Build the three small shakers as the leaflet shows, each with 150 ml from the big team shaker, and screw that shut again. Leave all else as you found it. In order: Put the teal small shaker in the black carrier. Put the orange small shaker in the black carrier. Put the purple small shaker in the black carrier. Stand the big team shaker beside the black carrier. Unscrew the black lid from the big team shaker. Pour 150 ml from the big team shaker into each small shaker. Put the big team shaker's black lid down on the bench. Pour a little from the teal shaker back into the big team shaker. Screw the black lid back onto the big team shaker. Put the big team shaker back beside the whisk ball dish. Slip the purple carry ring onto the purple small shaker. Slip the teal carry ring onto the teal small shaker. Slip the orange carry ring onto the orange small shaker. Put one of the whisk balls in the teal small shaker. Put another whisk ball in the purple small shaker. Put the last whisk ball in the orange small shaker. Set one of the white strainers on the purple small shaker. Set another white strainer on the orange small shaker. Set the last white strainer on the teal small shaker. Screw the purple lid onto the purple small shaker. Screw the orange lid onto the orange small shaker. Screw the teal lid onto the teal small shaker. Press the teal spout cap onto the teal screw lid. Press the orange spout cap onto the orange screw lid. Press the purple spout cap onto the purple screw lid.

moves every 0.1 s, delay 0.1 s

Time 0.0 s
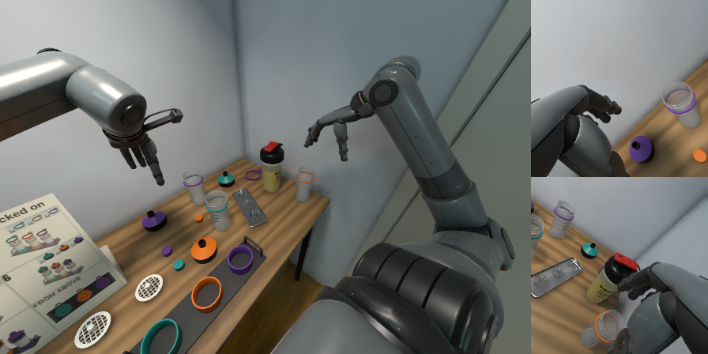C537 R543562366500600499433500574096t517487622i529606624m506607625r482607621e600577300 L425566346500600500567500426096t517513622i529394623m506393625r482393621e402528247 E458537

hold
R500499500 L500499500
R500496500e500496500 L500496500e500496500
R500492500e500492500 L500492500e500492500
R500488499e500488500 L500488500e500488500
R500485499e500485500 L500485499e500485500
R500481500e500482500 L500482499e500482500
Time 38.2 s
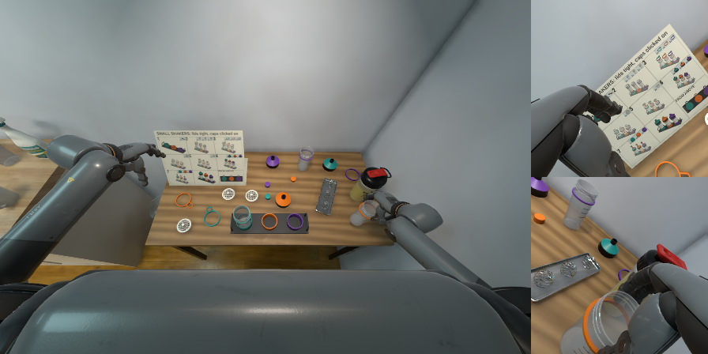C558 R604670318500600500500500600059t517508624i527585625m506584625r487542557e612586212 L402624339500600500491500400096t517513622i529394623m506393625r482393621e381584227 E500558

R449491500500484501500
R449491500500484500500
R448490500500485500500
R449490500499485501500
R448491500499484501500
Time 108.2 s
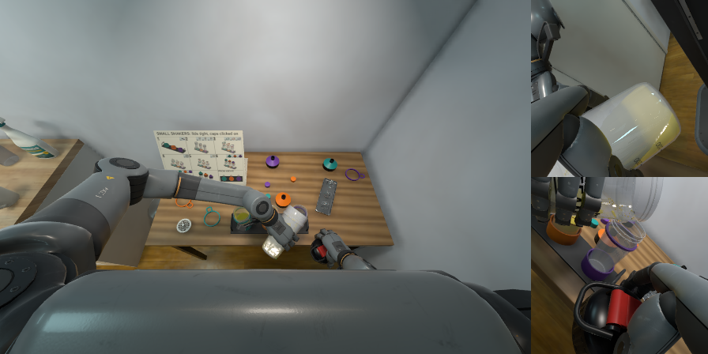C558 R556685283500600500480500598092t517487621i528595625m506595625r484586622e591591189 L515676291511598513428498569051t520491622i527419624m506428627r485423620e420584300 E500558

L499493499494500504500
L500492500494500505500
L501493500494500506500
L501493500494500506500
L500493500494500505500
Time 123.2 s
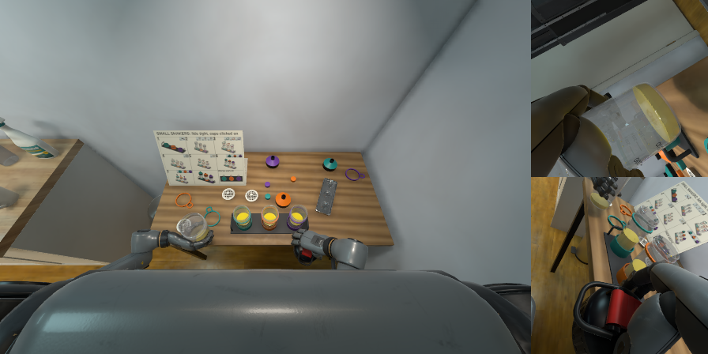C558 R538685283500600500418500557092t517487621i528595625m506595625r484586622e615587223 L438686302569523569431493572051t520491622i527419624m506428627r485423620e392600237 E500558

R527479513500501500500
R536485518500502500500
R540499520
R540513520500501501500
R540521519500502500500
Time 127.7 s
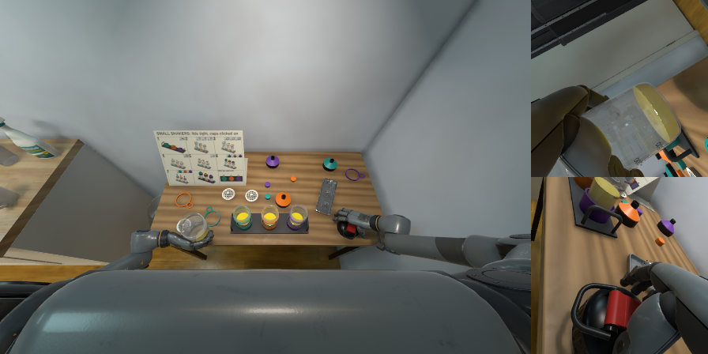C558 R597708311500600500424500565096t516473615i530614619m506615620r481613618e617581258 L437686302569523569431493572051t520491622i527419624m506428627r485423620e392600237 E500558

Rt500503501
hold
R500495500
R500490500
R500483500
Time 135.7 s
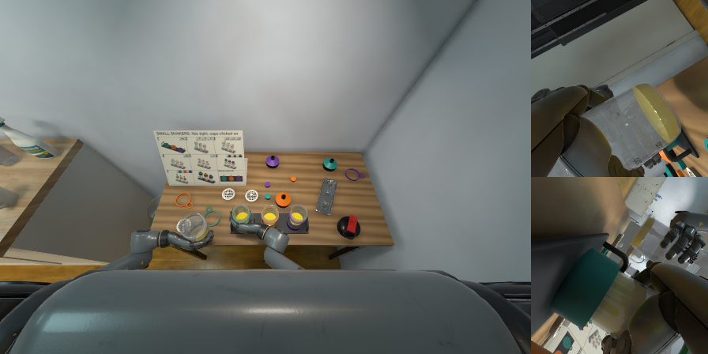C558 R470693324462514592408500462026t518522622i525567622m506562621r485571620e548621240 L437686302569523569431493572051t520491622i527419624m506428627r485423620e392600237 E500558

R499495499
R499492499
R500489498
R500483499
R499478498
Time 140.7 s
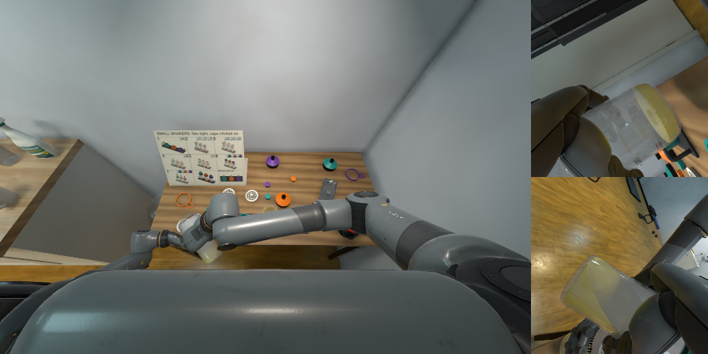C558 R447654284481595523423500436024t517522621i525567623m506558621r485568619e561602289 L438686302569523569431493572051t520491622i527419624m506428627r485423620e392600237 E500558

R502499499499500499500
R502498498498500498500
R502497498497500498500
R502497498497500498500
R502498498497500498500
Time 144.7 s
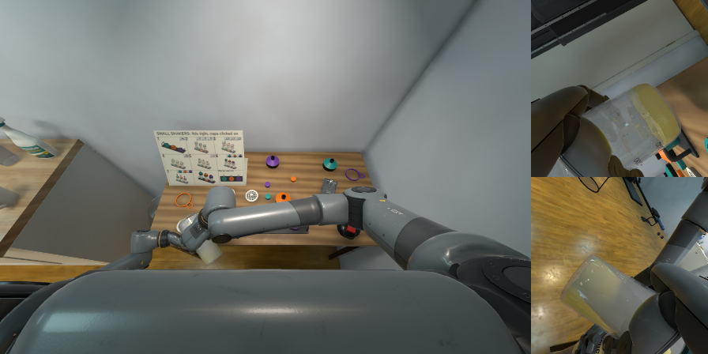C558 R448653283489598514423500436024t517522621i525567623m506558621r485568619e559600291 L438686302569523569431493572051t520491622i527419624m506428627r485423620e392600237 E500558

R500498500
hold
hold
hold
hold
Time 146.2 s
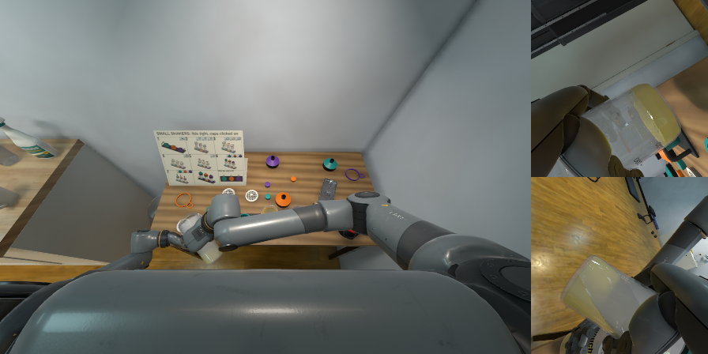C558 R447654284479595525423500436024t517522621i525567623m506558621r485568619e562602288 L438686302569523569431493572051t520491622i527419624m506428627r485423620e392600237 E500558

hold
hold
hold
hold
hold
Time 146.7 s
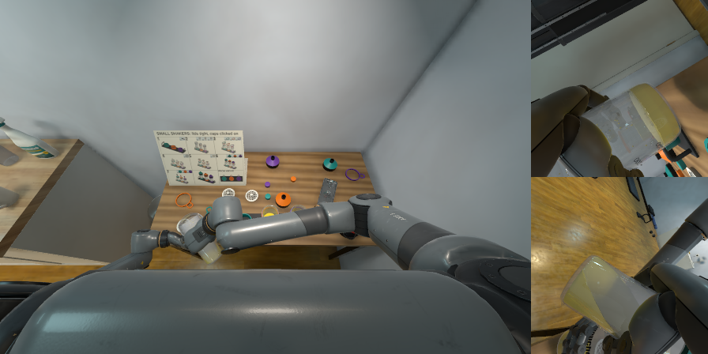C558 R447654284478594527423500436024t517522621i525567623m506558621r485568619e563603288 L438686302569523569431493572051t520491622i527419624m506428627r485423620e392600237 E500558

hold
hold
hold
hold
hold
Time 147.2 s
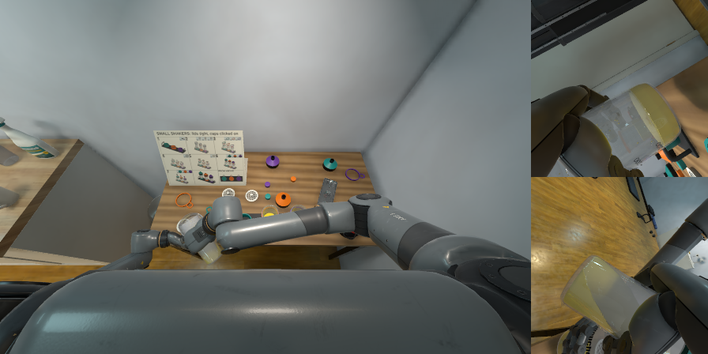C558 R447654284478594527423500436024t517522621i525567623m506558621r485568619e563603288 L438686302569523569431493572051t520491622i527419624m506428627r485423620e392600237 E500558

hold
hold
R502501498503500502500
R504503495507500505500
R507505493510500508500
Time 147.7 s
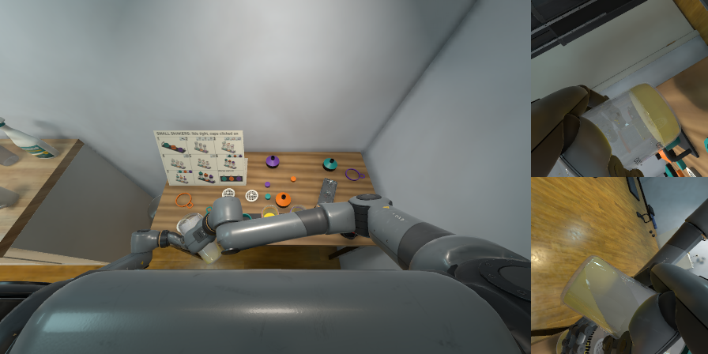C558 R447655284477593528423500436024t517522621i525567623m506558621r485568619e564603287 L438686302569523569431493572051t520491622i527419624m506428627r485423620e392600237 E500558

R508506492511500510500
R508506490512500510500
R509507490512500509500
R510509488512502509500
R511512486512503510500
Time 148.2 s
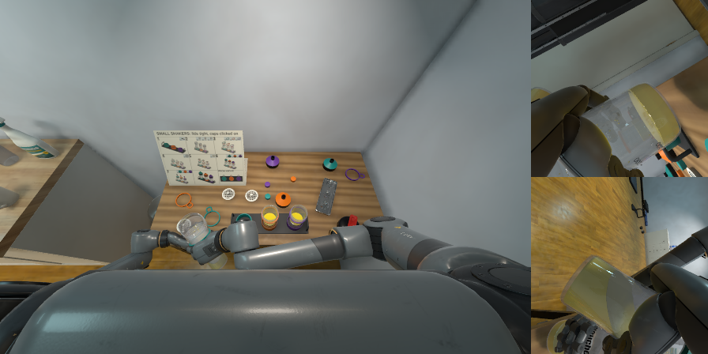C558 R450657280462580546423500436024t517522621i525567623m506558621r485568619e573610274 L437686302569523569431493572051t520491622i527419624m506428627r485423620e392600237 E500558

R512515483512504509500
R513517482512505508500
R512516482512506509500
R511516483512505508500
R510516489512505507500
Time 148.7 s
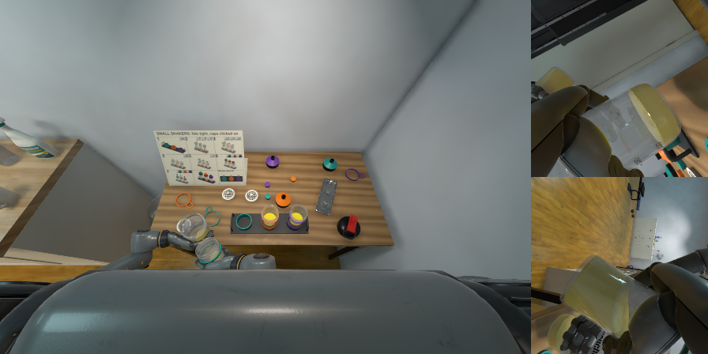C558 R456664273454560566418499443024t517522621i525567623m506558621r485568619e581617240 L437686302569523568431493572051t520491622i527419624m506428627r485423620e392600237 E500558

R510515500512505507500
R510514515510505505500
R509511529507504504500
R508509537506503503500
R508508539506504503500
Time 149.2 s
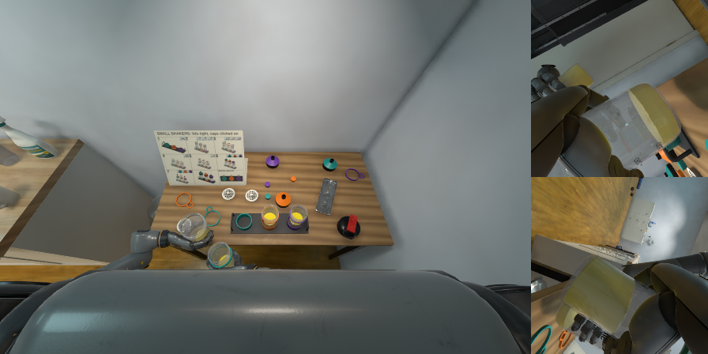C558 R461671278454540579413500450024t517522621i525567623m506558621r485568619e573615212 L438686303569523569431493572051t520491622i527419624m506428627r485423620e392600237 E500558

R507507537506504504500
R507508535506503503500
R507508535507503503500
R507508536507504503500
R507508537506504503500
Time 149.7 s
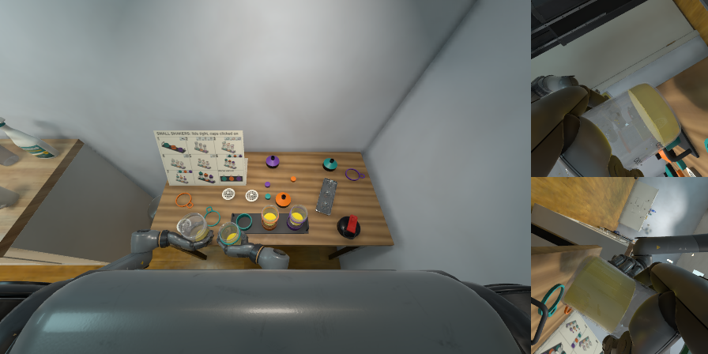C558 R465675298457527586410500456024t517522621i525567623m506558621r485568619e563618216 L438686302569523569431493572051t520491622i527419624m506428627r485423620e392600237 E500558

R507508537506503503500
R507508536505503502500
R507508534504503502500
R506507528
R505506520
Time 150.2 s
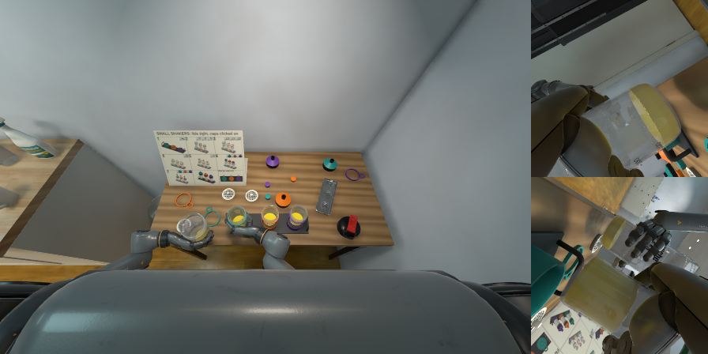C558 R469679318462515591408500461024t517522621i525567623m506558621r485568619e554621227 L438686302569523569431493572051t520491622i527419624m506428627r485423620e392600237 E500558

R503503510
hold
hold
hold
hold
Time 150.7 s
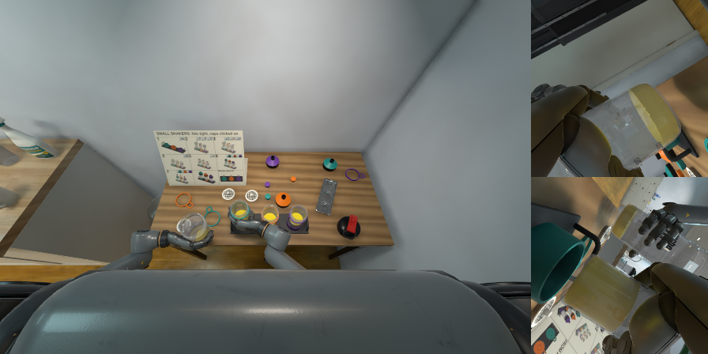C558 R470681324462514591408500462024t517522621i525567623m506558621r485568619e553621232 L437686302569523569431493572051t520491622i527419624m506428627r485423620e392600237 E500558

hold
R500505501
R500510502
R500513502
R500514501
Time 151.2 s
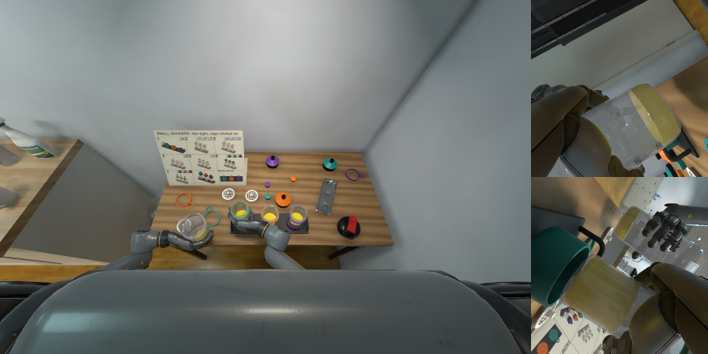C558 R470684324462514591408500462024t517522621i525567623m506558621r485568619e552621233 L437686302569523569431493572051t520491622i527419624m506428627r485423620e392600237 E500558

R500515499
R500514499
R500509500e498500509
hold
hold
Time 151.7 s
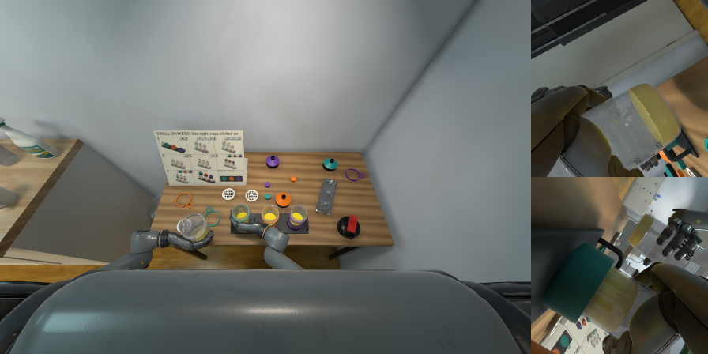C558 R470691324462514591408500462024t517522621i525567623m506558621r485568619e548621239 L438686302569523569431493572051t520491622i527419624m506428627r485423620e392600237 E500558

hold
R500500499
R500502499
R500503500
R500503500e501500505
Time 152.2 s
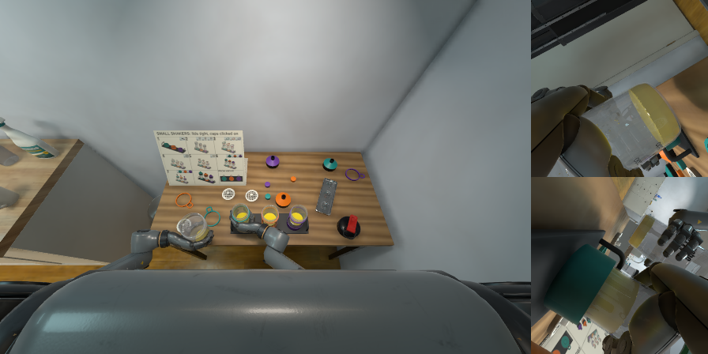C558 R470691324462514591408500462024t517522621i525567623m506558621r485568619e548621239 L438686302569523569431493572051t520491622i527419624m506428627r485423620e392600237 E500558

R500503500e502500505
R501503500e500501504
R500502500e499501503
R500499500 L500499499
L500499500
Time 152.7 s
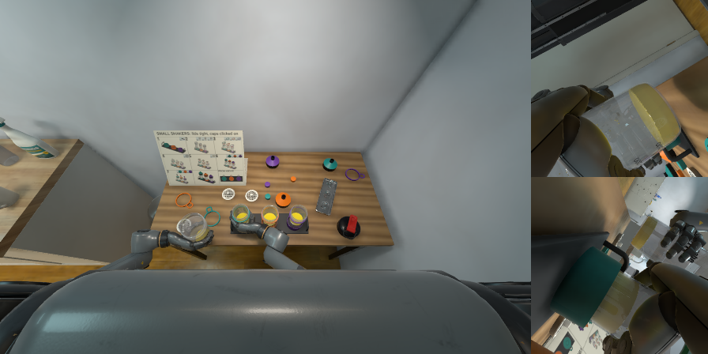C558 R470693325462514591408500462024t517522621i525567623m506558621r485568619e548621241 L438686302569523569431493572051t520491622i527419624m506428627r485423620e392600237 E500558

hold
hold
hold
hold
R501500499t504534489i498478494m500496499
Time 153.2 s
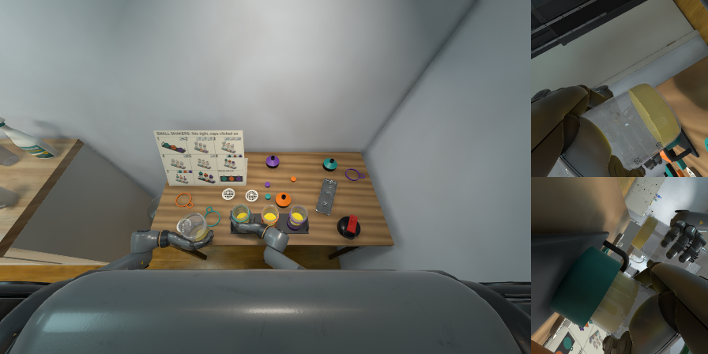C558 R470693325462514591408500462024t517522621i525567623m506558621r485568619e548621241 L438686302569523569431493572051t520491622i527419624m506428627r485423620e392600237 E500558

Rt501516497i499490498m500498500r500499500
R500500500500500500500t499500500i500500501m500501500r500501500
R500500500t499500500i500501500
Rt500501500i500501500m500502500r500502500
Rt500501500i500501499m500503500r500502500
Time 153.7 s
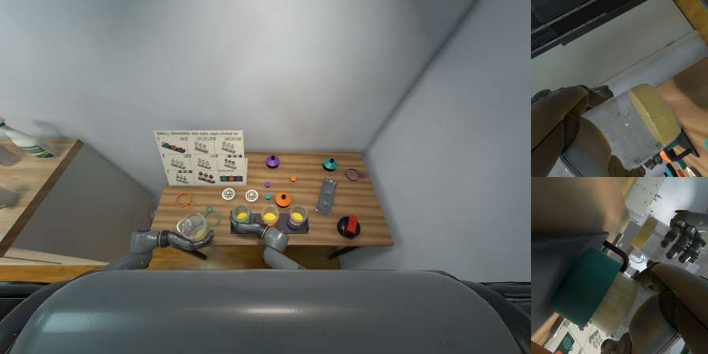C558 R470693325462514591408500462030t517517622i526570624m506558621r485569620e548621241 L438686302569523569431493572051t520491622i527419624m506428627r485423620e392600237 E500558

Rt500499500i500503500m500504500r500504500
Rt500492501i501511501m500518502r499510501
Rt500485501i502519501m500523503r499514501
Rt500479501i502522501m500526503r498522500
Rt500483501i502517500m500521501r498519500
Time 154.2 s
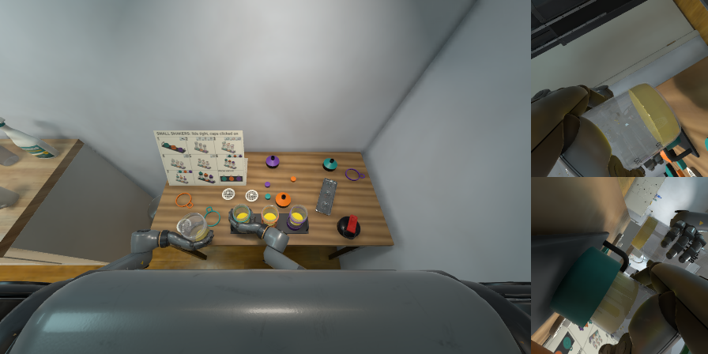C558 R470693325462514591408500462052t517510623i527581625m506575623r484580621e548621241 L438686302569523569431493572051t520491622i527419624m506428627r485423620e392600237 E500558

Rt500493500i501508500m500514500r499512500
Ri500502500r500503500
Rt500502500
Rt500501500
hold
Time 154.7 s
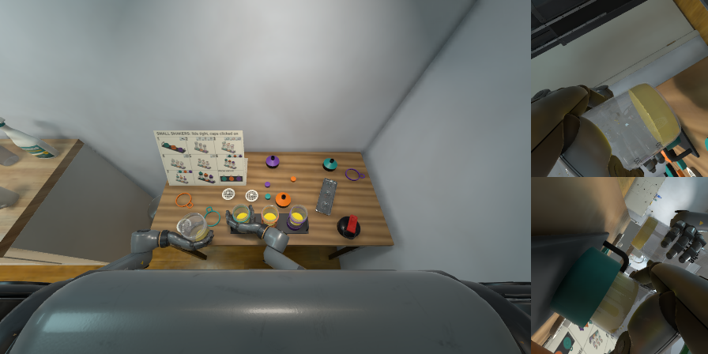C558 R470693324462514591408500462085t517496623i528597625m506597624r483597621e548621241 L438686302569523569431493572051t520491622i527419624m506428627r485423620e392600237 E500558

hold
R503499493
R506498486
R509496479
R510495475
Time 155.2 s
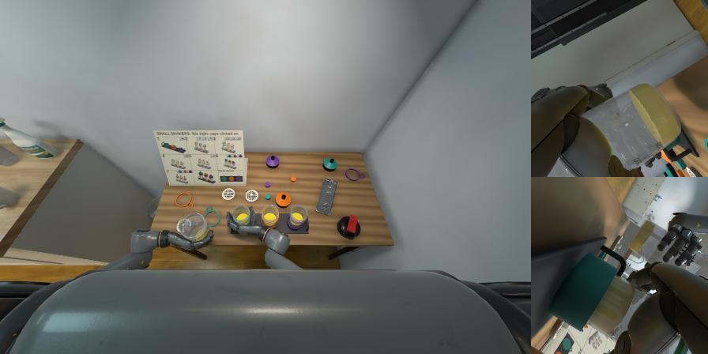C558 R472693321462515591408500462084t517496623i528597625m506597624r483597621e550621237 L438686302569523569431493572051t520491622i527419624m506428627r485423620e392600236 E500558

R511496473
R510496474501500500500
R511496475
R512496476
R510497480
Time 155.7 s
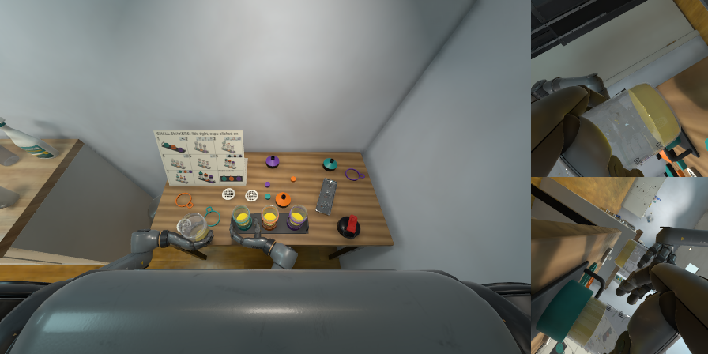C558 R477690308462514591408500462084t517496623i528597625m506597624r483597621e558620224 L438686302569523569431493572051t520491622i527419624m506428627r485423620e392600237 E500558

R507498486
R504499493
hold
hold
R497488494499500500500t500497500i500502500m500503500r500503500
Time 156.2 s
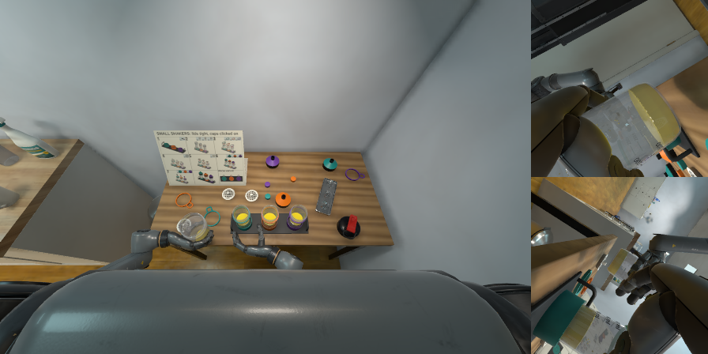C558 R480689301462514591408500462084t517496623i528597625m506597624r483597621e561618218 L438686302569523569431493572051t520491622i527419624m506428627r485423620e392600237 E500558

R498476488498502499500t500492499i501507499m500508500r499508500
R515477484494506498500t500488496i501512496m500513498r499513498
R533484484490509496500t500485494i502514494m500515495r499515496
R543490487488510496500t500490495r499510496
R546493492487511497500
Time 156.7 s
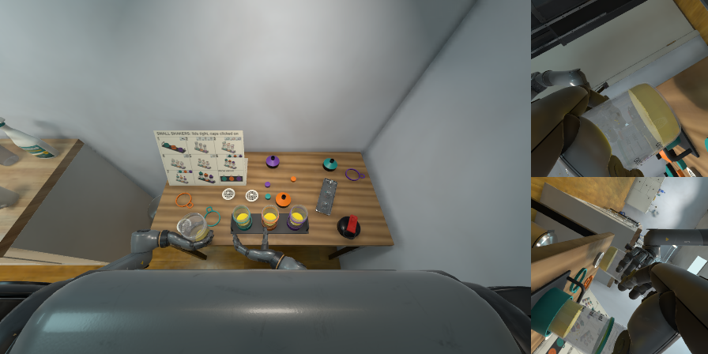C558 R487681295470524592405500469096t517484620i529609621m506610622r482610619e568613205 L438686302569523569431493572051t520491622i527419624m506428627r485423620e392600237 E500558

R547494495487511497500
R547495495487511497500
R546496496487511498500
R546496497487511499500
R546496499487511499500
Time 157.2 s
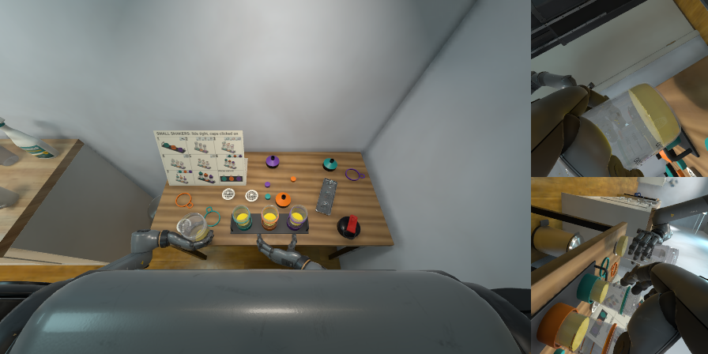C558 R513679291490549587401500488096t516479617i530614619m506615620r481615616e581602194 L438686302569523569431493572051t520491622i527419624m506428627r485423620e392600237 E500558

R546497501486511500500
R546497503486511500500
R546497504487511500500
R546497504487511501500
R546498506486511502500
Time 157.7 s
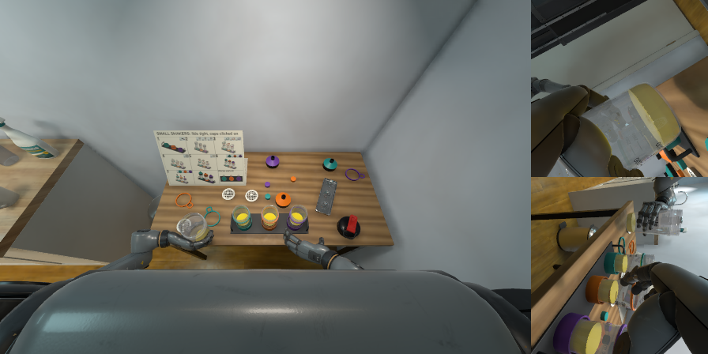C558 R539678291506570571400500509096t516479617i530614619m506615620r481615616e597592195 L438686302569523569431493572051t520491622i527419624m506428627r485423620e392600237 E500558

R546500508487511502500
R546503509487511503500
R546505510487511503500
R546507512487511504500
R546508513487511505500
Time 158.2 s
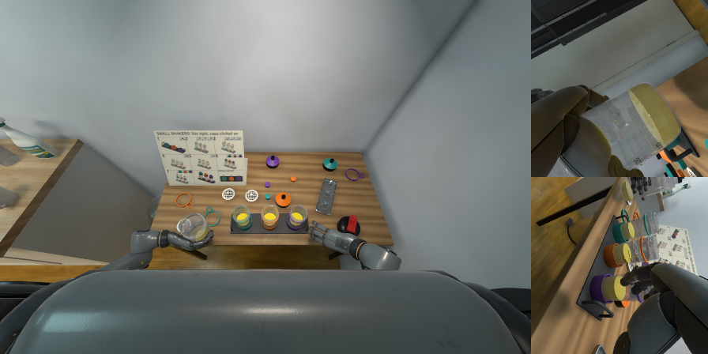C558 R564679294514586549404500529096t516479617i530614619m506615620r481615616e613580206 L438686302569523569431493572051t520491622i527419624m506428627r485423620e392600237 E500558

R545507514487510505500
R545507515487510506500
R545508517487511506500
R546508518488511506500
R547508519488511507500
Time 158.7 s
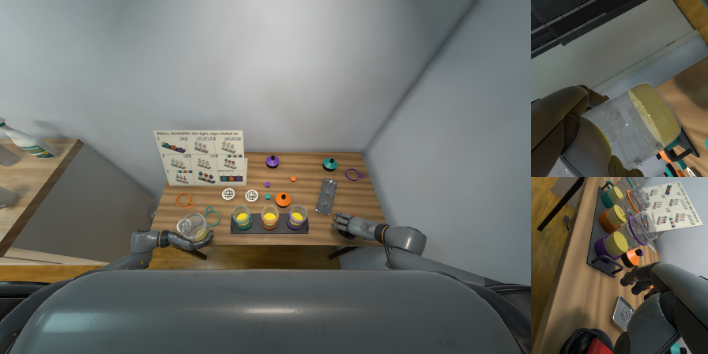C558 R589684301512597523412499548096t517479617i530614619m506615620r481615616e625567230 L438686302569523569431493572051t520491622i527419624m506428627r485423620e392600237 E500558

R546508520488510508500
R539508520489510508500
R507506514492507505500
R475505508495504503500
R466510503
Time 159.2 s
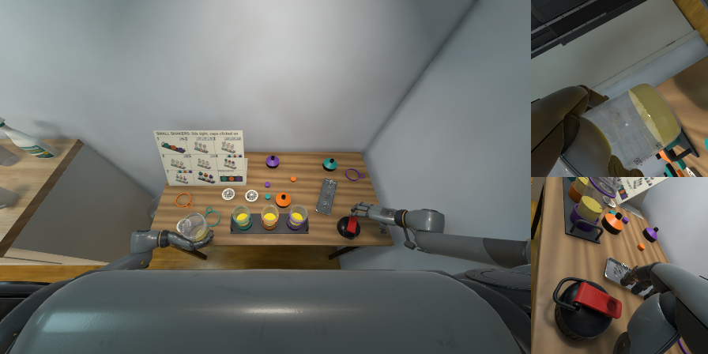C558 R608688310501600502423500564096t517479617i530614619m506615620r481615616e624564252 L437686302569523569431493572051t520491622i527419624m506428627r485423620e391599236 E500558

R473517500
R486526499
R496531500
R500528499
R501520499
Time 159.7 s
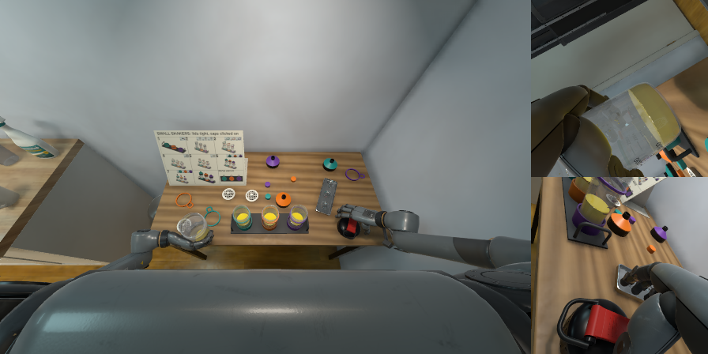C558 R597699312500600500424500565096t517479617i530614619m506615620r481615616e621575255 L438686302569523569431493572051t520491622i527419624m506428627r485423620e392600237 E500558

R500510500
hold
hold
hold
R501505500
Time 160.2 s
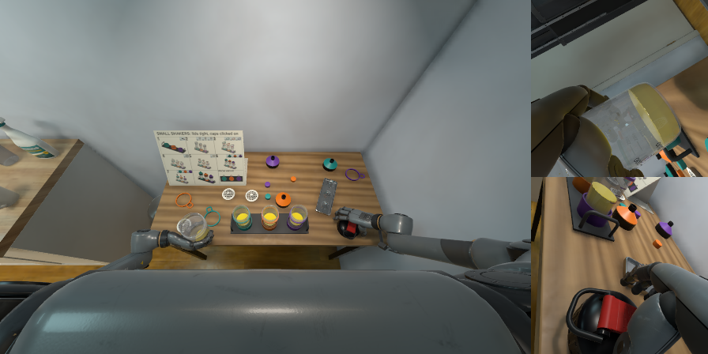C558 R597705312500600500424500565096t517479617i530614619m506615620r481615616e619580256 L438686302569523569431493572051t520491622i527419624m506428627r485423620e392600237 E500558

R500509500
R499508500
R500505500
hold
hold
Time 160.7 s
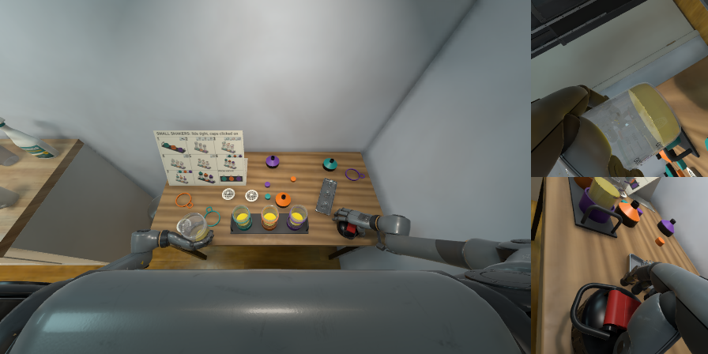C558 R597708312500600500424500565096t517479617i530614619m506615620r481615616e617583256 L438686302569523569431493572051t520491622i527419624m506428627r485423620e392600237 E500558

R500500500
hold
Rt500503502i500497502m500498502r500497502
Rt500509505i499491505m500492505r501491505
Rt500512506i499488506m500488505r501488504
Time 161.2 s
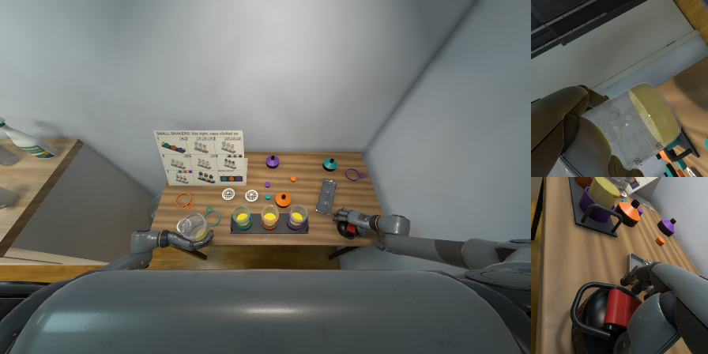C558 R597708312500600500424500565096t517479618i530614619m506615620r481615617e617583256 L438686302569523569431493572051t520491622i527419624m506428627r485423620e392600237 E500558

Rt500507503i499486504m500487503r501487502
Rt501497498i500496501m500488501r501489501
Ri500502499m500488500r501488500
Rm500488500r501487500
Rt499511504i499491502m500501500r500498500
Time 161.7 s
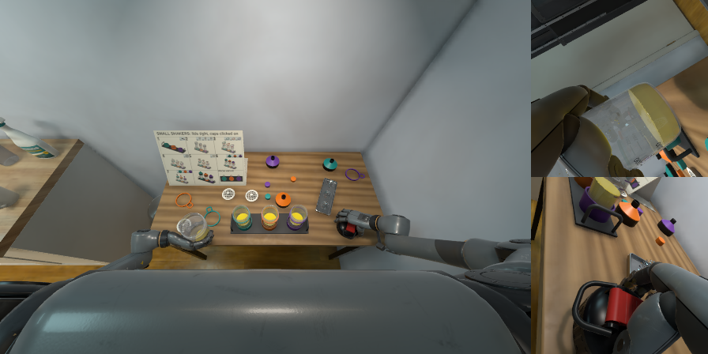C558 R597708312500600500424500565096t517483620i529604624m506597625r483596621e617583256 L438686302569523569431493572051t520491622i527419624m506428627r485423620e392600237 E500558

Rt499531507i498479504m500500501
Rt500547505i498472503m500494500
Rt502546502i498474502m500486499r500502500
Rt503542502i498473503m500483500
Rt504540502i498472503m500482500
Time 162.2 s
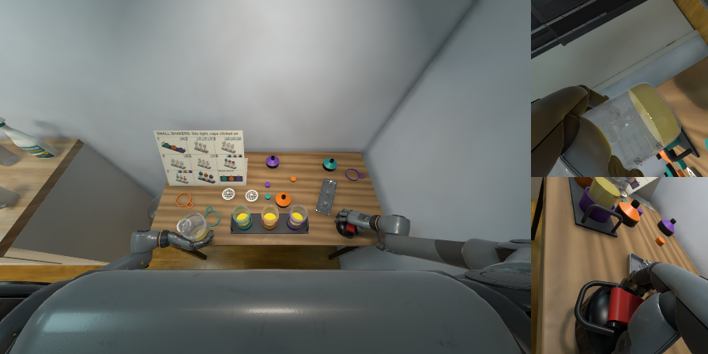C558 R597708312500600500424500565093t514491623i529601624m506601625r483594621e617583256 L438686302569523569431493572051t520491622i527419624m506428627r485423620e392600237 E500558

Rt505540502
hold
hold
Re500498504
Re500495510
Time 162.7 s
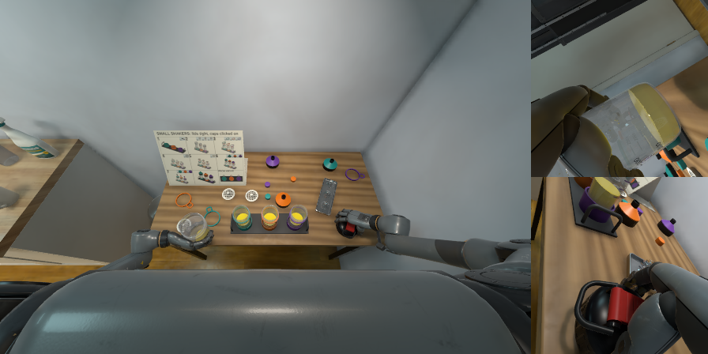C558 R597708312500600500424500565093t515491623i529601624m506600625r483594621e617583256 L438686302569523569431493572051t520491622i527419624m506428627r485423620e392600237 E500558

Re500493513
Re499493515
R499500500e498493517
Re498493516 L501499499
R500498501 L510499495500502500500
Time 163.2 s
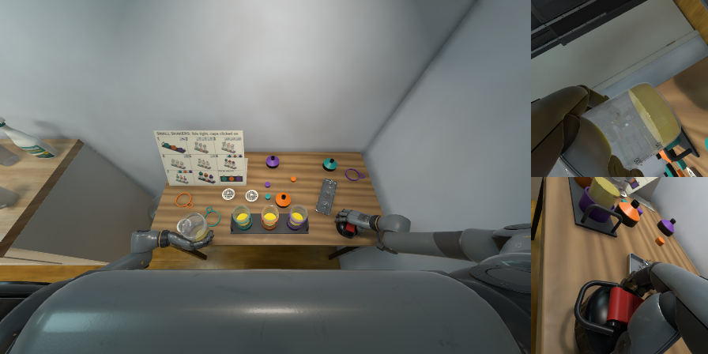C558 R597708312500600500424500565093t516491623i529601624m506600625r483594621e617579263 L438686302569523569431493572051t520491622i527419624m506428627r485423620e392600237 E500558

R500494500 L521498490500505500500
R499484496 L531499486500508500500
R497474491500499500500 L537501484500509500500
R488470482500495500500 L540503483500509500500
R477471473500492501500t505540502 L539506482500510500500
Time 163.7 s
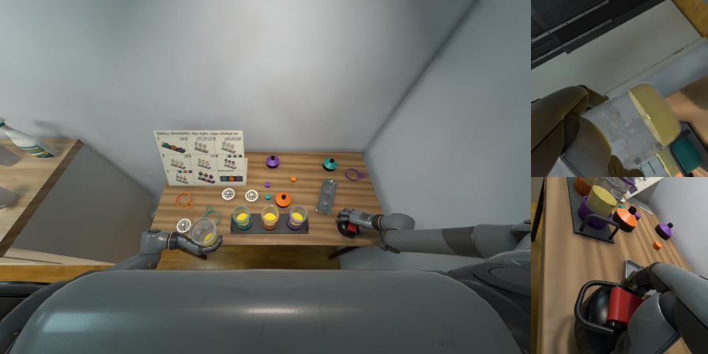C558 R596701310501600500424500564093t516491623i529601624m506600625r483594621e620572262 L450686296576523561439493579051t520491622i527419624m506428627r485423620e392600236 E500558

R471475468500490501500 L538509483500510500500
R468478468500489500500 L537512484499509500500
R465480470499488500500 L530512487499507500500
R463481472499487501500 L521510491500505501500
R460480480500487501500 L511506495500503501500
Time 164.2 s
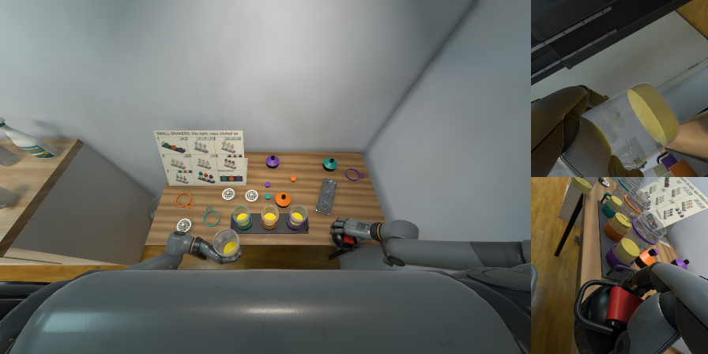C558 R581688294501600500413500549093t517491623i529601624m506600625r483594621e626561252 L471691287585523548452494588051t520491622i527419624m506428627r485423620e398606239 E500558

R456480488500486500500
R452480493500485500500
R452481494499485500500
R452481495499485501500t502539502i498471503e496503518
R453481495500485501500e495507517
